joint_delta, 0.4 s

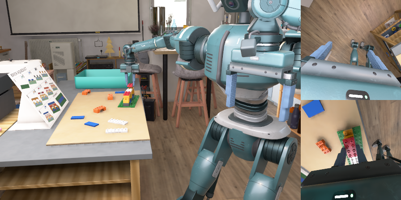R joints 84 124 -103 55 -77 77 -116, -30 -781 104, 0 0 -100, -70 71 -1, 31. L joints 113 61 -90 110 -72 104 -128, 402 273 302, 1 -1 -100, 0 -100 1, 110. Torso joints 387. Base. Camera 921 552 487, -61 -74 -29, -77 64 -2

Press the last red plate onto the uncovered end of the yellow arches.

R511499480502501487497470 B500500500
